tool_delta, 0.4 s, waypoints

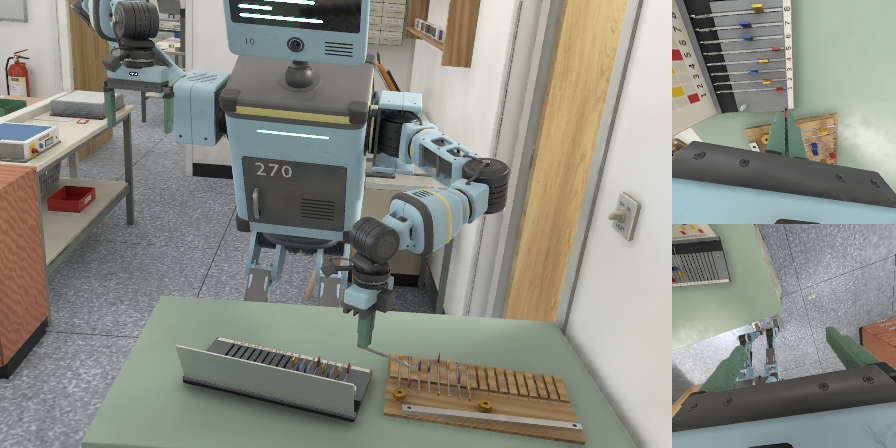R -387 307 1321, 0 100 0, -99 0 10, 110. L 106 638 1079, 1 100 0, 52 0 85, 2. Base. Camera 1477, 3 35 94, 100 -8 0

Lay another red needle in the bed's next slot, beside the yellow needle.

R500500500 L566476499501500569499 B500500500
